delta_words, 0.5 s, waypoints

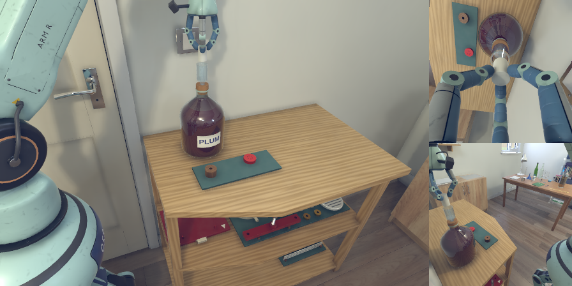R -31 243 830, 0 100 0, -4 0 100, 22, tips 0 -19 146, 17 9 146, -16 10 146. Base. Camera 628, 1 59 80, 100 -2 0

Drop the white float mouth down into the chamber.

R down 41 near 2 tipaway 0 close 15t500506498i493496497m509496496 B500500500
